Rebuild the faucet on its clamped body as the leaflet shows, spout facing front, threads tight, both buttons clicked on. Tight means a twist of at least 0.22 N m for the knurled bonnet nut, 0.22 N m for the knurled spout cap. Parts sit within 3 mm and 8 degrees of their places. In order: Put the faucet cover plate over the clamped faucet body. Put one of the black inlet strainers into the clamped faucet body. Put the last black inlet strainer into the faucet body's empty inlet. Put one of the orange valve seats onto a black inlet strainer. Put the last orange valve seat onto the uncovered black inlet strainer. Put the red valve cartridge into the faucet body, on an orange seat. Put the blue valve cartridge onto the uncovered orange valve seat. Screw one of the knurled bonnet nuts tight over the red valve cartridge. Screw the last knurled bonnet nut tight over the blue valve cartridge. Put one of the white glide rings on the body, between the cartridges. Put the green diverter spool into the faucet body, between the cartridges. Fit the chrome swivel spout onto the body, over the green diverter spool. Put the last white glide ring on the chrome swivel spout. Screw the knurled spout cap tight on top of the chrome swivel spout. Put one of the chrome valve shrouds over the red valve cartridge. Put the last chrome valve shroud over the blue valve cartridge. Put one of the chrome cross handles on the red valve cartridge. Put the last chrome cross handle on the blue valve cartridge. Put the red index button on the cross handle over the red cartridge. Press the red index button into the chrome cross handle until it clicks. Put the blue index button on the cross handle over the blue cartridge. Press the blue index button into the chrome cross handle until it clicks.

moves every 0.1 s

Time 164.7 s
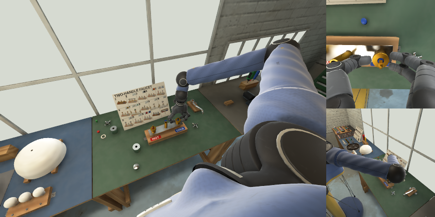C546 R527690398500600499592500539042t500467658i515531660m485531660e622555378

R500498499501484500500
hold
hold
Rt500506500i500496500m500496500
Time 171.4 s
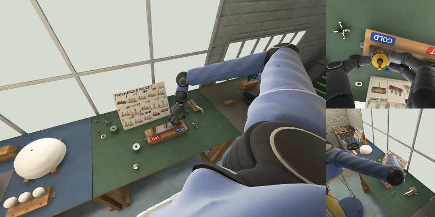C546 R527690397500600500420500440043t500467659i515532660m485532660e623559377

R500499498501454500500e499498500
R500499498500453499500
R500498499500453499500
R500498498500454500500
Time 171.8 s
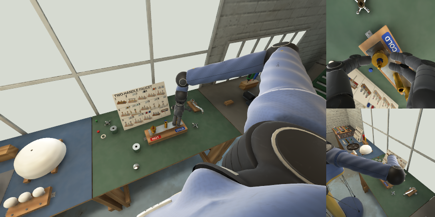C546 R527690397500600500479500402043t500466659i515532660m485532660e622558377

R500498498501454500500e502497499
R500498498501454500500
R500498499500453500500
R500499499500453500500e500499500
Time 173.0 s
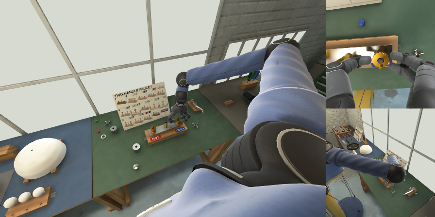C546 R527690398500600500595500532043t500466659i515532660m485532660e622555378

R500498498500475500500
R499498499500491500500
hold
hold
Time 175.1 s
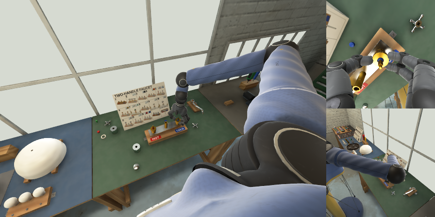C546 R527691397500600500580500440032t500470658i515525660m485524660e622557378

R500498498500547500500e503501499
R500498498500547500500
R500498497500546500500
R500498497500546500500
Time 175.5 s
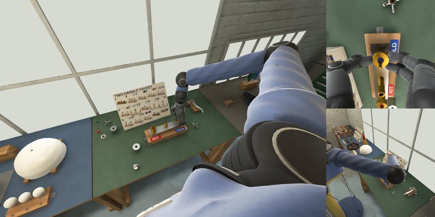C546 R527691397500600500521500402032t500470658i515525660m485524660e622558377

R500498497500546500500e502502499
R500498497500547500500
R500498497500547500500
R500498497500546500500e504502498
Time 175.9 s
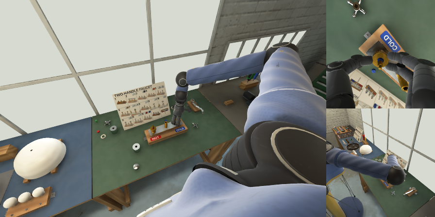C546 R527690398500600500452500413032t500470658i515525660m485524660e622558377

R500498497500546500500
R500498497500547500500e501502499
R500498497500547500500
R499498497500546500500
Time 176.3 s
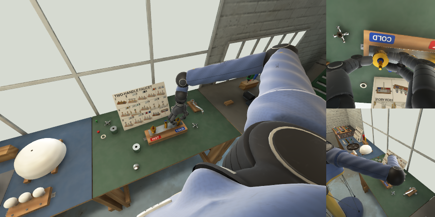C546 R527691398500600500406500465032t500470658i515525660m485524660e623560377

R499498497500547500500e502502499
R499498497500547500500
R499498497500546500500
R499498497500546500500e502501499
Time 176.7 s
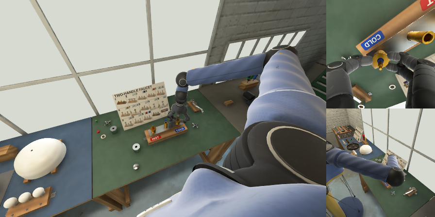C546 R527691398500600500406500535032t500470658i515525660m485524660e623561376

R499498497500546500500
R499498497500547500500
R499498498500547500500e500500500
R499498498500545500500
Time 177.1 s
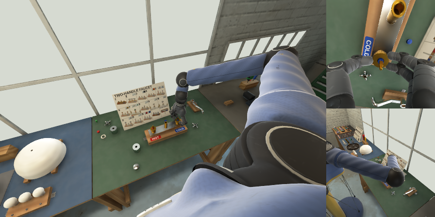C546 R527691398500600500452500588032t500470658i515525660m485524660e623561376

R498498498500542500500
R499498498500530500500
R499498498500513500500
hold
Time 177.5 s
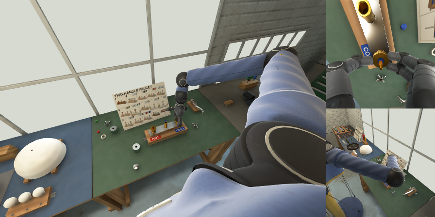C546 R527691398500600500494500600032t500471658i515525660m485524660e623562376

hold
Rt500506498i500495498m500495498
Rt500502499i500498499m500498499
Rt500499500i500501500m500501500
Rt500498500i500502500m500502500
Rt500496500i500503500m500504500
Rt500496500i500504500m500504500
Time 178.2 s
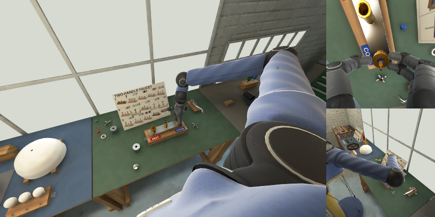C546 R527691398500600500494500600038t500467658i515528660m485528660e623562376

hold
Rt500499500i500503500m500503500
R500498499500496500500t500501500
R500498499500481500500
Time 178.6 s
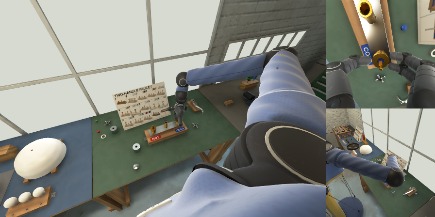C546 R527691398500600500488500599043t500466658i515532660m485531660e623562377

R500498498500466500500
R499499498500458500500e501498500
R499499498501455500500
R499498498501454500500e500497500
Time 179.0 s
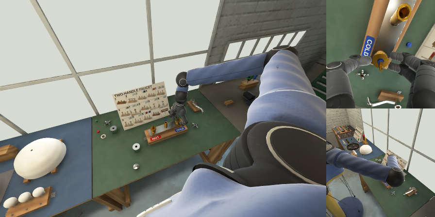C546 R527690398500600500431500572043t500467658i515532660m485531660e623561377

R500498498500453500500
R499498499500453500500
R500499498500454499500e499499501
R500498498501454500500
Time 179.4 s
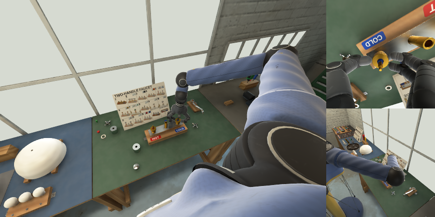C546 R527691398500600500400500509043t500467658i515532660m485531660e623561377

R499498498501454500500
R500499498500454500500e501497500
R500499498500453500500
R500498499501453500500
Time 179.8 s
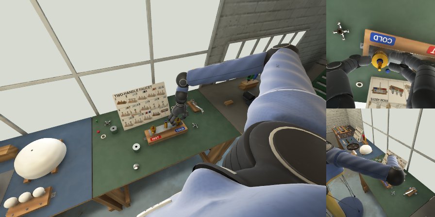C546 R527691397500600500419500441043t500466658i515532660m485531660e623559377

R500498498501454500500e499498500
R500498498500454499500
R500498499500454499500
R500499499500454500500
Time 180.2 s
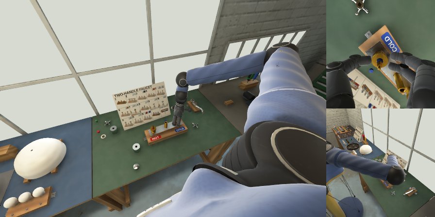C546 R527690397500600500476500403043t500466658i515532660m485531660e622558377

R500499498501453500500e502498499
R500498498501454500500
R499498498500454500500
R500499498500453500500e501497500
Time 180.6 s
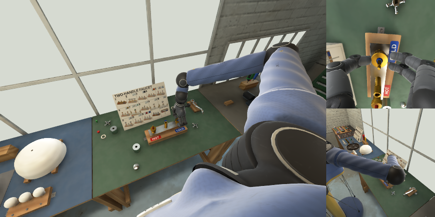C546 R527691397500600500546500411043t500466658i515532660m485531660e622558377

R500498499501454500500
R500498499501454500500t500501501
R500498499500453500500e501498500
R500498499500453500500t500501500
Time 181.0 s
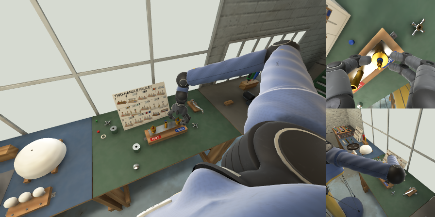C546 R527690398500600500593500463042t500467659i515532660m485531660e622556378

R499499499500454500500
R499499498501454500500e499497501
R500498499501456500500
R500498499500460500500
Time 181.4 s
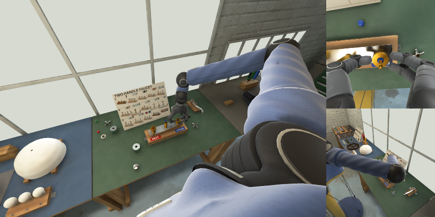C546 R527690398500600500595500530042t500467659i515532660m485531660e622555378

R500499498500474500500
R499499499500490500500
R499498499
hold
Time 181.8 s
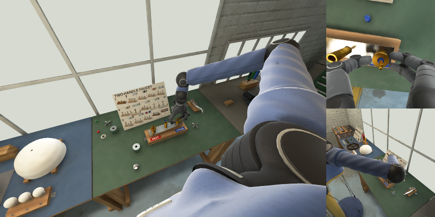C546 R527691398500600499589500545042t500467659i515532660m485531660e621555378

R500498498t500503500i500497500m500497500
Rt500505500i500495500m500495500
Rt500505500i500495500m500495500
Rt500499500i500495500m500495500
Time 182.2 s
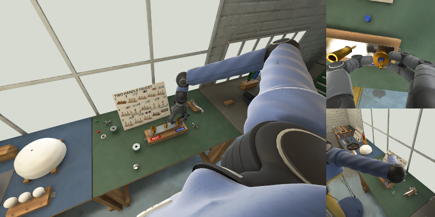C546 R527690398500600499589500545034t500470659i515527660m485527660e621555378

Ri500495500m500495500
Ri500500499m500495500
Rt500502499i500499499m500499499
Rt500508497i500495498m500496498
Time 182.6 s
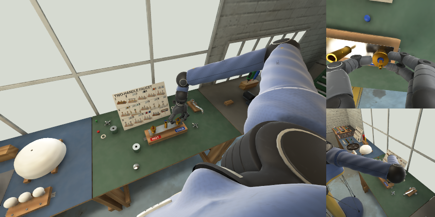C546 R527690398500600499590500545033t500469659i515526660m485524660e621555378

Rt500512496i500491497m500493497
Rm500493497
R500499499501501500500t500511496i500490497m500491496
R500499499500514500500t500510496
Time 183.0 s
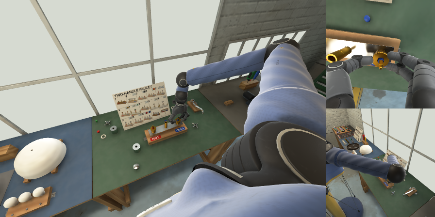C546 R527690398500600500591500541031t500471658i515525660m485524660e621555378

R500499498500531500500t500511495i500490496m500490496e502501500
R500499498500541500500t500512495i500489496
R500499498500546500500t500513494i500488495m500489495
R500499498500547501500t500515493i500487494m500487494e503502498
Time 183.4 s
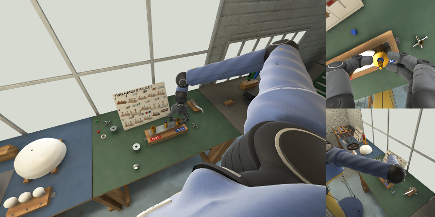C546 R527691398501600500598499479031t500471658i515525660m485524660e621556378

R500499498500547501500
R500499498500548501500
R500499498500548501500
R500499497500548501500e502502498
